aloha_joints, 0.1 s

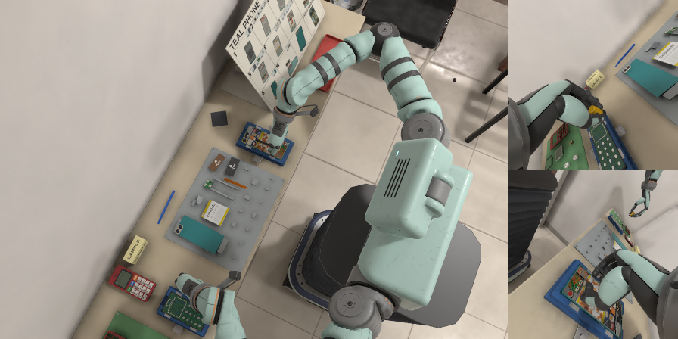R joints 72 70 -65 115 122 -58 -21, 437 -126 32, 0 4 -100, 2 100 4, 7, tips 15 25 90, 15 54 92, 5 37 62. L joints 69 106 -57 130 89 -64 73, 464 340 120, 0 0 -100, -100 -1 0, 5, tips 12 -30 104, 21 -48 105, 5 -48 105. Torso joints 195. Base. Camera 302 305 1257, 13 -26 -96, -90 -44 0
[1.199, 1.846, -1.001, 2.263, 1.556, -1.124, 1.278, 0.06, 0.012, -0.030, 0.104, 0.021, -0.048, 0.105, 0.005, -0.048, 0.105, 1.258, 1.222, -1.139, 2.015, 2.123, -1.020, -0.367, 0.09, 0.015, 0.025, 0.090, 0.015, 0.054, 0.092, 0.005, 0.037, 0.062, 0.195, 0.000, 0.000, 0.000]

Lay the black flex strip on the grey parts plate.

[1.199, 1.846, -1.001, 2.263, 1.556, -1.124, 1.278, 0.00, 0.016, -0.048, 0.097, 0.017, -0.035, 0.100, 0.005, -0.041, 0.102, 1.226, 1.207, -1.141, 2.006, 2.091, -0.993, -0.392, 0.09, 0.014, 0.025, 0.091, 0.015, 0.054, 0.092, 0.005, 0.037, 0.062, 0.195, 0.000, 0.000, 0.000]
